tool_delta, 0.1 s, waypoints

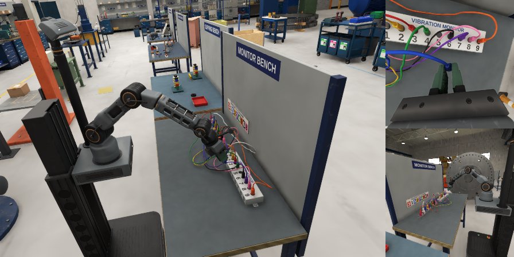R 87 684 912, 45 89 -4, 44 -26 -86, 13. Base. Camera 853, -4 49 87, 100 8 0

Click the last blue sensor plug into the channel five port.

R549499528502520516487 B500500500
